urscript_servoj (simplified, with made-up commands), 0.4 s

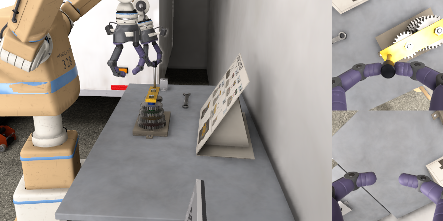R joints 153 33 -118 122 -72 47 133, 302 -247 291, 0 0 -100, 76 65 0, 28, tips 0 -23 130, 0 22 131. L joints 132 22 -114 111 -60 19 -125, 410 140 221, 22 -14 -96, -59 -81 -1, 12, tips 0 15 130, 0 -13 130. Torso joints 485. Base. Camera 296 -1227 562, 11 93 -36, 99 -11 1
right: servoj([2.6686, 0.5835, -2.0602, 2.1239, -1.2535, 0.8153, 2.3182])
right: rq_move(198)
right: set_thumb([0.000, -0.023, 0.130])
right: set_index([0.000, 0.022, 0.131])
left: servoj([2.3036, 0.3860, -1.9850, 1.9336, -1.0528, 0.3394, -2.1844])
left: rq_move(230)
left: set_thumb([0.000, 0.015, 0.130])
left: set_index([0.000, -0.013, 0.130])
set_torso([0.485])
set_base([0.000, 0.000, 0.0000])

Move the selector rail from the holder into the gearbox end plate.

right: servoj([2.6691, 0.5839, -2.0596, 2.1250, -1.2534, 0.8157, 2.3193])
left: servoj([2.1748, 0.3776, -2.0282, 1.9736, -1.0020, 0.1751, -2.1681])
left: rq_move(255)
left: set_thumb([0.000, 0.003, 0.122])
left: set_index([0.000, 0.007, 0.117])
